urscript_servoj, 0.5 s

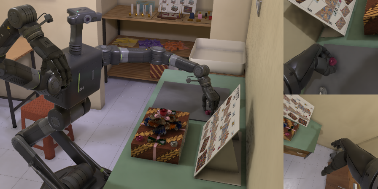R joints 19 125 28 74 120 -96 1, 353 -484 482, 0 0 -100, 100 0 0, 96, tips 15 -12 123, 21 106 124, 4 106 125, -13 107 122, -28 104 102. L joints 89 50 -83 63 98 -52 -22, 655 344 25, -1 0 -100, -86 51 0, 24, tips 15 -20 124, 15 -74 125, 7 -43 74, -10 -41 65, -22 -39 59. Torso joints 199. Base. Camera 1149 -1321 977, -43 78 -45, 87 49 1
servoj([0.3260, 2.1730, 0.4867, 1.2878, 2.0957, -1.6687, 0.0227]) # right
rq_move(0) # right
set_thumb([0.015, -0.012, 0.123]) # right
set_index([0.021, 0.106, 0.124]) # right
set_middle([0.004, 0.106, 0.125]) # right
set_ring([-0.013, 0.107, 0.122]) # right
set_little([-0.028, 0.104, 0.102]) # right
servoj([1.5514, 0.8687, -1.4557, 1.1052, 1.7087, -0.9109, -0.3798]) # left
rq_move(192) # left
set_thumb([0.015, -0.020, 0.124]) # left
set_index([0.015, -0.074, 0.125]) # left
set_middle([0.007, -0.043, 0.074]) # left
set_ring([-0.010, -0.041, 0.065]) # left
set_little([-0.022, -0.039, 0.059]) # left
set_torso([0.199])
set_base([0.000, 0.000, 0.0000])

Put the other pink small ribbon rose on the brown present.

servoj([1.5508, 0.8691, -1.4555, 1.1059, 1.7079, -0.9097, -0.3789]) # left
rq_move(219) # left
set_thumb([0.016, -0.028, 0.123]) # left
set_index([0.016, -0.065, 0.124]) # left
set_middle([0.007, -0.043, 0.072]) # left
set_little([-0.021, -0.039, 0.058]) # left
set_base([0.000, 0.000, 0.0001])
